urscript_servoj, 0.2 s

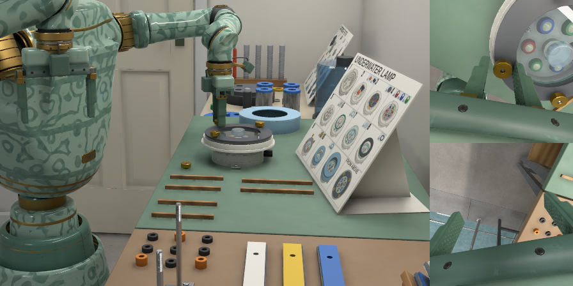R joints 125 83 -84 127 -127 144 -147, 358 -371 1037, -1 0 -100, 67 75 -1, 110. L joints 109 47 -97 120 126 -104 -35, 443 181 909, 0 0 -100, 62 -78 0, 33. Torso joints 232. Base. Camera 1089 -1316 1319, -39 88 -28, 91 40 0
servoj([2.1755, 1.4528, -1.4670, 2.2169, -2.2127, 2.5046, -2.5719]) # right
rq_move(0) # right
servoj([1.9094, 0.8136, -1.6843, 2.1020, 2.1956, -1.8164, -0.6161]) # left
rq_move(179) # left
set_torso([0.232])
set_base([0.000, 0.000, 0.0000])

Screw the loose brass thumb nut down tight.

servoj([1.9826, 0.8012, -1.7709, 2.0999, 2.1884, -1.7409, -0.1204]) # left
set_base([0.000, 0.000, 0.0002])
